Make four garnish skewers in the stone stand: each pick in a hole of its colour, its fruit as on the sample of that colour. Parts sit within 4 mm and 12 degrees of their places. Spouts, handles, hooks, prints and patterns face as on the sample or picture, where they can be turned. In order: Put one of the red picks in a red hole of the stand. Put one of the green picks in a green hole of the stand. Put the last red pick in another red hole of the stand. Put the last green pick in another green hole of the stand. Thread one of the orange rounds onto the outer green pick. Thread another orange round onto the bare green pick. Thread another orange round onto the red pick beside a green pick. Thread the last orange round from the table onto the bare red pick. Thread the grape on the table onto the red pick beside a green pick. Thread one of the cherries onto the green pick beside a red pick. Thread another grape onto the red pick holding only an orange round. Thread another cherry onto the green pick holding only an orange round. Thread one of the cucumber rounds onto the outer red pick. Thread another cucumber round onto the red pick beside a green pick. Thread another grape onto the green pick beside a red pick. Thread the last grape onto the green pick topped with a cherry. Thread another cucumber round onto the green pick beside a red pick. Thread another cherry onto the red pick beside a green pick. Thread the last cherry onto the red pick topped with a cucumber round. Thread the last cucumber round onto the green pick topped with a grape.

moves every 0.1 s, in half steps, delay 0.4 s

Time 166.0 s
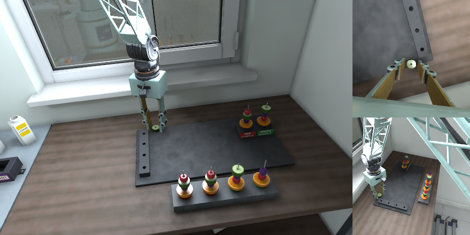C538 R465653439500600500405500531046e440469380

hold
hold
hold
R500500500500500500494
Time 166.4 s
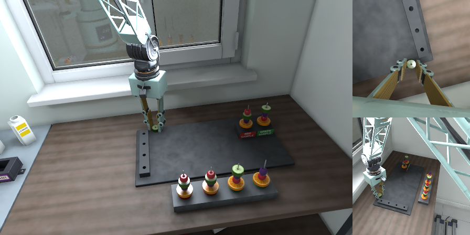C538 R465653439500600500405500531032e440469380

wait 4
R500486500
R502468500
R509442491
R522426481500498500500
R541426464498494500500
R559440449498492502500
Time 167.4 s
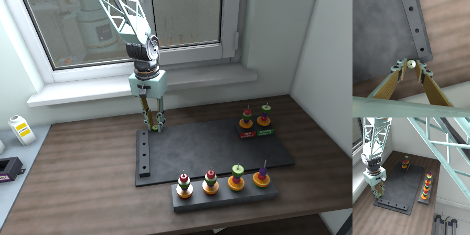C538 R465651439500600500405500531031e440467379

R572460441498490502500
R578468434498488500500
R580478434498488498500
R579482432496488499500
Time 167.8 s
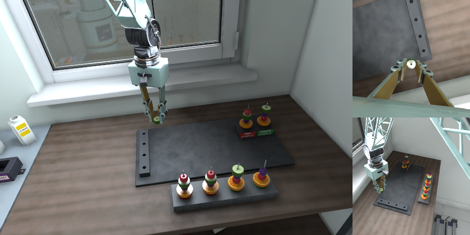C538 R472637433501600501404500528031e443455368

R579484432496488499500
R577484432498488498500
R579484432498488498500
R579484432498488498500
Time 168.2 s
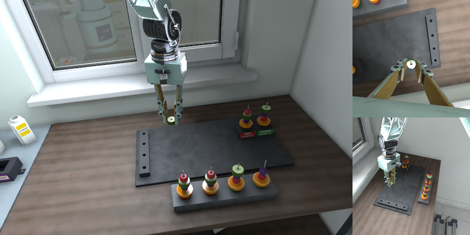C538 R486630421499600501402499521031e451450360

R579484432498490498500
R579482432498490498500
R580484434498488498500
R579484432498488498500
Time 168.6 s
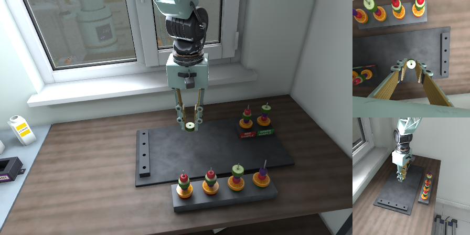C538 R504627406499600501401499512031e461447350

R579484432497488496500
R578484434497488496500
R580484434498488498500
R579484432498488498500
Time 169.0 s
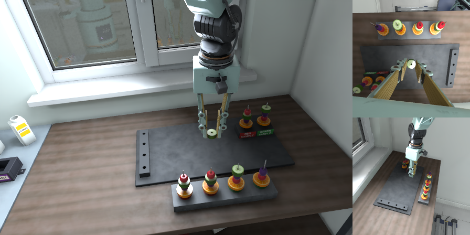C538 R523623389499600501400499502031e474445336

R576488435500492498500
R568494442500494498500
R549500459
R527506476
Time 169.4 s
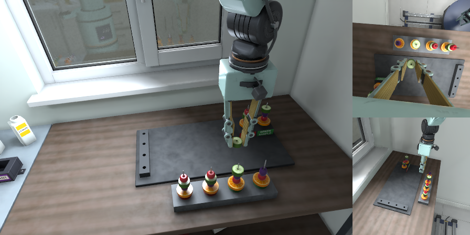C538 R538619376499600500400499493031e480444328

R511506492
hold
hold
hold
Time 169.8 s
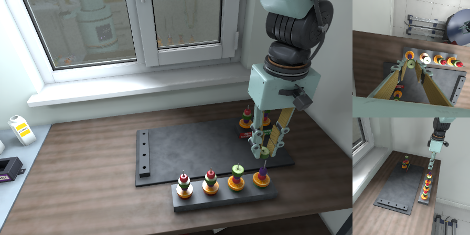C538 R553618363498600501401498488031e489446319

R500508500
R500518500
R500526500
R498530498
